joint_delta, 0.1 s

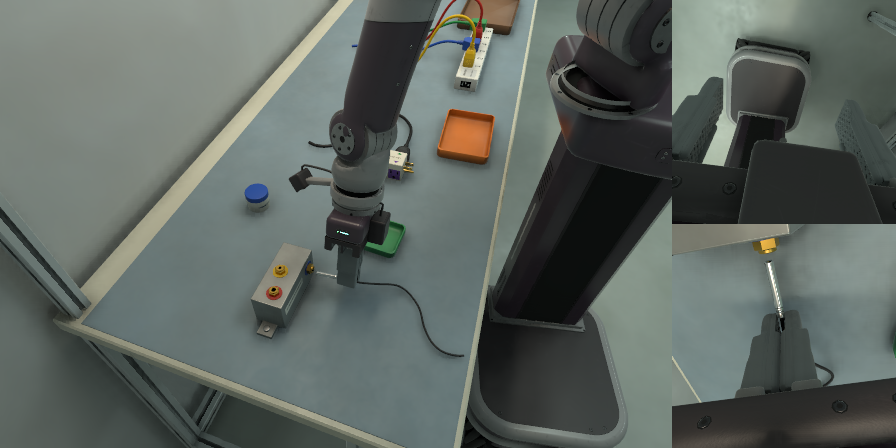R joints 66 24 51 89 63 14 155, 255 -503 887, 25 -5 -97, -95 19 -26, 5. L joints -28 39 20 86 0 36 28, 449 -17 959, 0 0 -100, 0 -100 0, 94. Torso joints 782. Camera 630 -448 1420, -66 -13 -74, -16 99 -3

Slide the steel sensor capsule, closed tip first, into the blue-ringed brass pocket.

R503503497499500503503495
